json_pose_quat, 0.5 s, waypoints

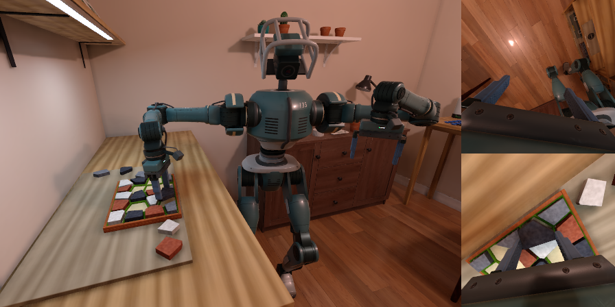R 316 -479 73, 0 6 -100, 99 -14 0, 67. L 357 223 186, -1 0 -100, -50 -87 0, 110. Base. Camera 1005 -291 462, -93 6 -36, 7 100 -1
{"right": {"position": [0.316, -0.479, 0.073], "rotation": [0.022, -0.755, -0.655, -0.022], "gripper": 0.067}, "left": {"position": [0.357, 0.223, 0.186], "rotation": [0.001, 0.967, -0.256, -0.005], "gripper": 0.110}, "base": [0.000, 0.000, 0.000]}

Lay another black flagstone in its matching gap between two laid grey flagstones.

{"right": {"position": [0.316, -0.479, 0.066], "rotation": [0.023, -0.757, -0.653, -0.023], "gripper": 0.059}, "base": [0.000, 0.000, 0.001]}
